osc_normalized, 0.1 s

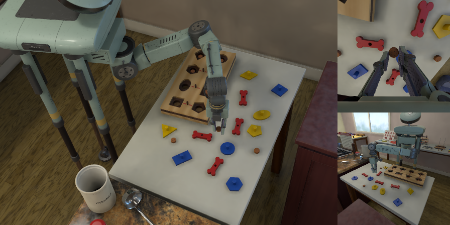R 674 -220 87, 1 0 -100, 100 6 1, 21. Base. Camera 850 -1255 1501, -22 59 -78, 97 22 -10

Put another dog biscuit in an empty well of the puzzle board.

[-0.091, 0.107, 0.015, 0.000, 0.000, 0.000, 0.74, 0.000, 0.000, 0.000]
